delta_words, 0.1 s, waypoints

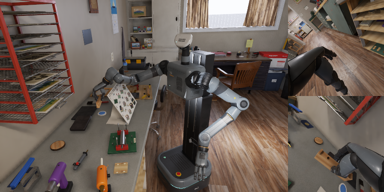R -353 552 1208, -6 100 1, -99 -6 -11, 14, tips 17 32 123, 25 62 124, 6 61 125, -14 61 121. L 317 934 867, 0 100 0, 33 0 94, 96, tips 17 13 122, 29 -106 123, 6 -107 125, -18 -107 121. Base. Camera 1568, -2 41 91, 100 4 0

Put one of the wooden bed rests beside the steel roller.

R right 22 down 10 near 57 tipright 1 close 14t504531487i499483493m500490496r500496499 L right 0 B500500500
